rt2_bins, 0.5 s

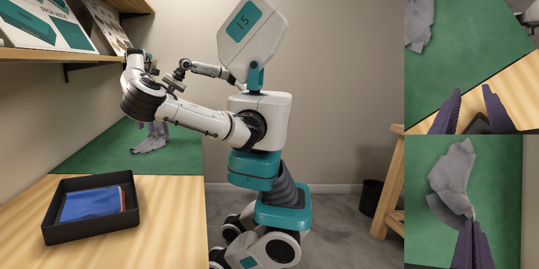R 614 -197 212, 44 25 -86, 85 19 49, 2. L 441 190 202, 5 -19 -98, -100 0 -5, 38. Base. Camera -77 876 443, 36 -88 -31, -92 -39 2

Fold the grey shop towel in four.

0 112 150 159 130 121 137 255 128 128 128 128 128 128 179 128 128 128
